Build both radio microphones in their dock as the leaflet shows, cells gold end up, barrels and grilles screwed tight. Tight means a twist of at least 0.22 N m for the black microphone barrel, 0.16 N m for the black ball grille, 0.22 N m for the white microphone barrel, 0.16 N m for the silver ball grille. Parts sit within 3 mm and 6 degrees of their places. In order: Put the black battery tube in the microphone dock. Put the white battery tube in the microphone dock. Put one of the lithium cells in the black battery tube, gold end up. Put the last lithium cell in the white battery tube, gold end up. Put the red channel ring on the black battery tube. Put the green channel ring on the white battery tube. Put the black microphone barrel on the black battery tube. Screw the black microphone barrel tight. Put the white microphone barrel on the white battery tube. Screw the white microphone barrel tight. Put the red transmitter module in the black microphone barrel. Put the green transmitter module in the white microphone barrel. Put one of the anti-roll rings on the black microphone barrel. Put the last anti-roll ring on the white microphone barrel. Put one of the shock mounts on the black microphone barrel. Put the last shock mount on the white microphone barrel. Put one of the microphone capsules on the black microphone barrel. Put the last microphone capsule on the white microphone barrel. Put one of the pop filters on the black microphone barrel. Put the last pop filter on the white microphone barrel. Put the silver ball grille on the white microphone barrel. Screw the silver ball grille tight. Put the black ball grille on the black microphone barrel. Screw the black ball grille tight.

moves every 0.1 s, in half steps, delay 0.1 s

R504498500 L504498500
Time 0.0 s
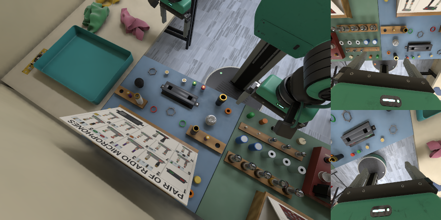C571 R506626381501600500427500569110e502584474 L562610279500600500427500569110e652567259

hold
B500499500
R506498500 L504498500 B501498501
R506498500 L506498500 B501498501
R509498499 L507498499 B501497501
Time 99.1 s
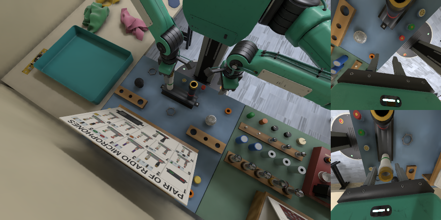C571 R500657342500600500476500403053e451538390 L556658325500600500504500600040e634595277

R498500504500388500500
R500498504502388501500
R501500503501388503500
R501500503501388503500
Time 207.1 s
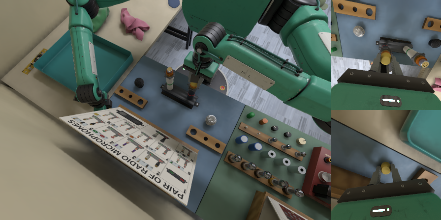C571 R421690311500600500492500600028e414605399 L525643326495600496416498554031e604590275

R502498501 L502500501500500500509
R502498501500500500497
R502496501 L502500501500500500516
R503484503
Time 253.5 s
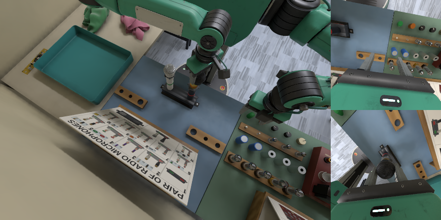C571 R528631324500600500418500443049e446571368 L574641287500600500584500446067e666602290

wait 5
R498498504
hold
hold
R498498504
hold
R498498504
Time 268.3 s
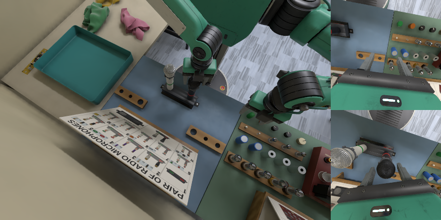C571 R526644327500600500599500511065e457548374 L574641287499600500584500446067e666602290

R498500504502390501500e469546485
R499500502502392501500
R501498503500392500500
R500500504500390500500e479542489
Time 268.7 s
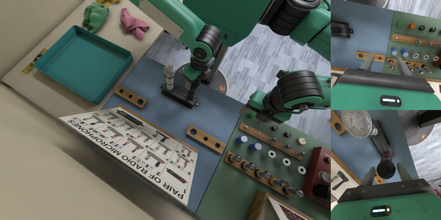C571 R526644326500600500560500580065e451557372 L574641287499600500584500446067e666602290

R498500504502390501500
R498500504502390501500
R501498503500390500500e485538489
R501498503500394500500
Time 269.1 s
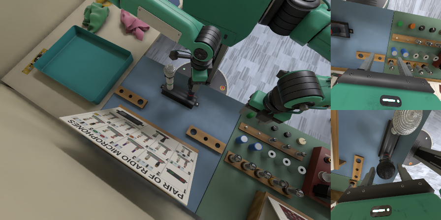C571 R526644327500600500482500598065e447565370 L574641287499600500584500446067e666602290

R501498503500414500500
R498500504500440500500
R498498504500468500500
hold
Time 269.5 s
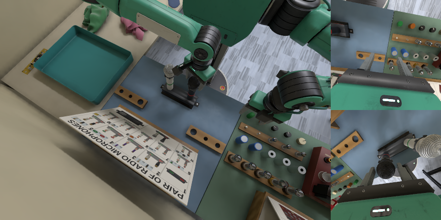C571 R526644327501600500432500573065e445570369 L574641287499600500584500446067e666602290

hold
R499500502500500500460
R499500502500500500460
R499498502500500500460
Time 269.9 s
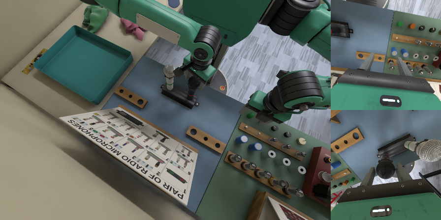C571 R526644327500600500430500572051e445570369 L574641287499600500584500446067e666602290

R500498504500500500490
R500498504500500500490
R498498504500500500490
R499498502
hold
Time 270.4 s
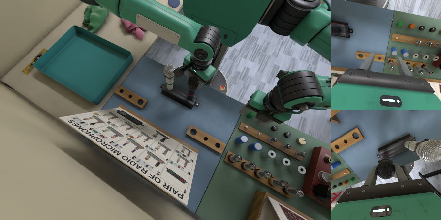C571 R526644327501600500430500572051e445570369 L574641287499600500584500446067e666602290

hold
hold
hold
R498498504500546500500e507482503
R498498504498590499500
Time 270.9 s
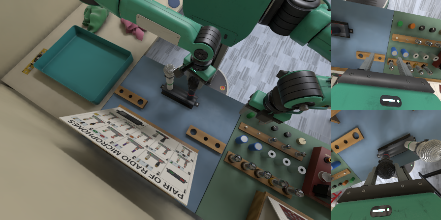C571 R526644327501600501433500574051e445569369 L574641287500600500584500446067e666602290

R500498504497608501500
R499498502500608500500e517464507
R499498502498608499500
R499498502498608499500
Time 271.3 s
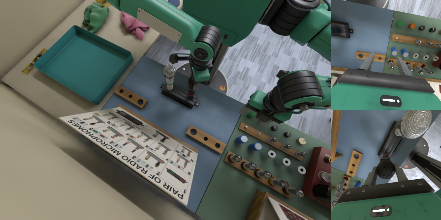C571 R526644327500600501506499600051e449561371 L574641287499600500584500446067e666602290

R499498502498608499500e520462509
R499496502498610499500
R499496502497610501500
R499496502497608501500
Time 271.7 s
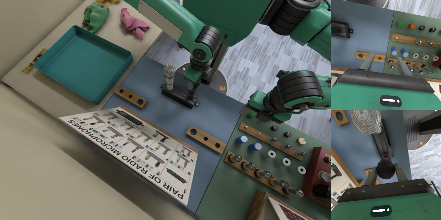C571 R526645327501600501583499556051e453553373 L574641287500600500584500446067e666602290

R499496502497608501500e536454513
R498496504497608501500
R498496504499608502500
R499496502500608500500e547454511
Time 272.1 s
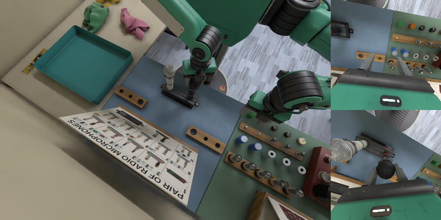C571 R526645327501600500598499478051e461543376 L574641287500600500584500446067e666602290

R499494502500608500500
R499494502500608500500
R499494502498608499500
R499494502498608499500
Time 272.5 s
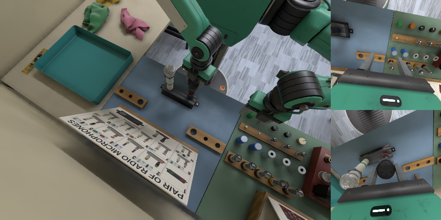C571 R526645327501600501560500420051e472534379 L574641287500600500584500446067e666602290

R501494503498608499500
R501496503498608499500
R499496502498608499500
R499496502498606499500
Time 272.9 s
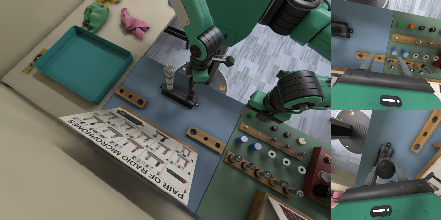C571 R526645327501600501483501401051e486526383 L574641287500600500584500446067e666602290

R499494502498586499500
R498496504497560501514
R498496504499532502500
hold
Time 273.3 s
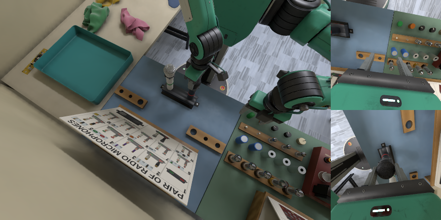C571 R526644327500600500432500426065e496522385 L574641287499600500584500446067e666602290

hold
hold
hold
R501498503500492500500
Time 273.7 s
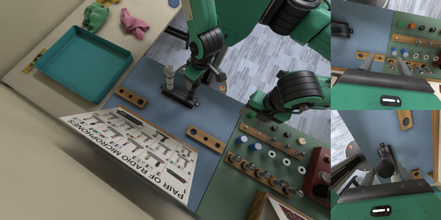C571 R526644327500600501431500427065e496522385 L574641287500600500584500446067e666602290

R498500504500456500500
R498500504500416500500
R497500503500398500500
R497500501500394500500
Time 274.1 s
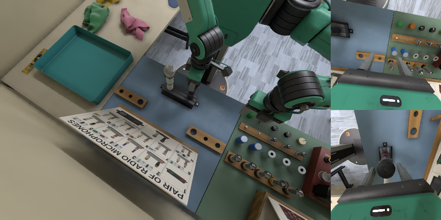C571 R526644327500600500476500403065e486526383 L574641287499600500584500446067e666602290

R499500502500394500500
R501498503499394502500
R500498504499394502500
R500500504501394503500
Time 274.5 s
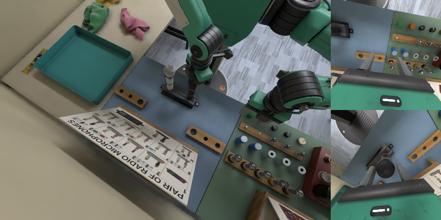C571 R526644327500600500553500415065e472533379 L574641287499600500584500446067e666602290

R498500504502394501500
R499500502500394500500
R499500502500396500500
R500500504500396500500
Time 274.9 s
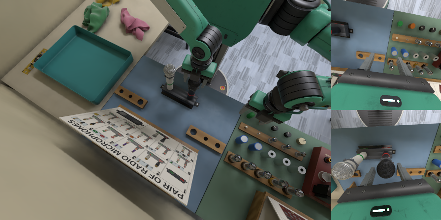C571 R526644327500600500598500479065e461543376 L574641287499600500584500446067e666602290

R500498504500394500500
R499498502500394500500
R499500502501394503500e473542487
R498500504501394503500
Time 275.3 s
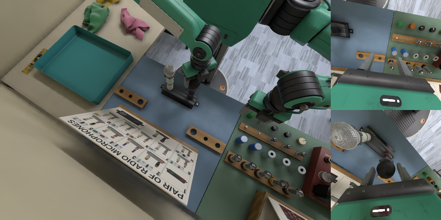C571 R526644327500600500578500563065e453553373 L574641287500600500584500446067e666602290

R500500504502394501500
R501500503501394498500e479540489
R499498502500394500500
R498498504500396500500
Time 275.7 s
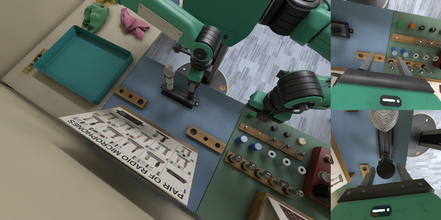C571 R526644327500600500519500598065e449561371 L574641287499600500584500446067e666602290

R500500504500414500500
R501500503500440500500
R501498503500468500500
hold
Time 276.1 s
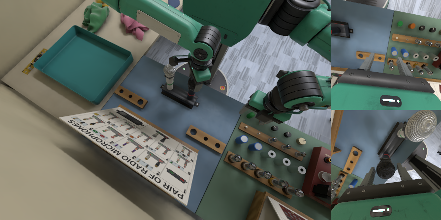C571 R526644327501600500472500596065e446566370 L574641287499600500584500446067e666602290

R498498504
R498500504500500500460
R498500504500500500460
R499498502500500500460
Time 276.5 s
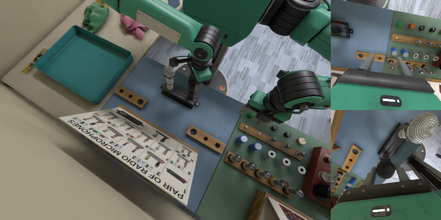C571 R526644327501600500471500596051e446567370 L574641287499600500584500446067e666602290

R499498502500500500490
R499498502500500500490
R498498504500502500490
hold
hold
